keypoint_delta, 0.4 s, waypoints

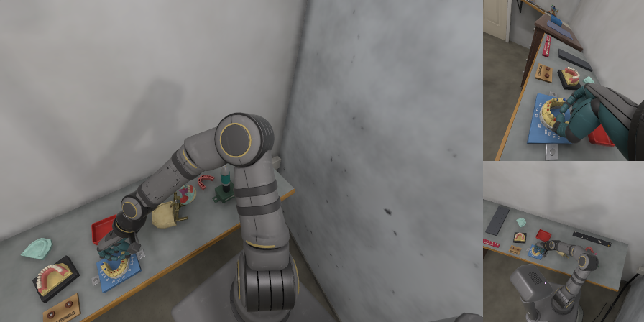R -339 628 205, 3 97 -24, -100 0 -10, 0, tips 15 29 91, 16 45 92, 5 37 56. Base. Head -39 48. Camera 689, 0 74 68, 100 0 0

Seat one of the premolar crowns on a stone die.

R498514497504500501495500500t500503498i501497498m500500500 B500500500
